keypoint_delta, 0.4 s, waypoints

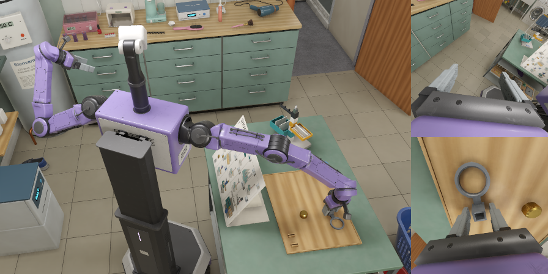R 510 1393 927, -5 98 17, -95 0 -32, 44. L -601 1000 1518, 69 62 39, 56 -10 -82, 94. Base. Camera 1419, -2 70 71, 100 3 0

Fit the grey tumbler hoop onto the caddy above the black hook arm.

R500500500473500491527500509 L500500500 B500500500
